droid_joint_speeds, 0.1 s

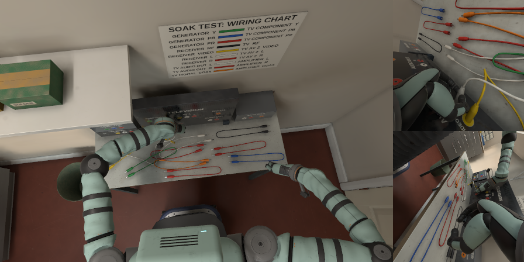R joints 89 126 -113 129 145 -27 -98, 349 -402 125, 39 -12 -91, 29 96 0, 8, tips 14 25 91, 15 54 92, 5 37 62. L joints 95 32 -92 78 97 -57 -17, 579 9 64, 38 34 -86, 3 92 38, 1, tips 16 -29 90, 15 -48 91, 5 -38 53. Torso joints 201. Base. Camera 224 -50 1218, 28 -4 -96, -12 -99 0

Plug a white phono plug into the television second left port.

[0.00, -0.01, 0.00, -0.01, 0.00, 0.00, 0.00, 0.90, 0.000, 0.000, 0.000, 0.000, 0.000, 0.000, 0.000, 0.000, 0.000, -0.01, -0.01, 0.03, -0.07, 0.05, -0.01, -0.15, 1.00, 0.000, 0.000, 0.000, 0.000, 0.000, 0.000, 0.000, 0.000, 0.000, 0.000, 0.000, 0.000, 0.00]
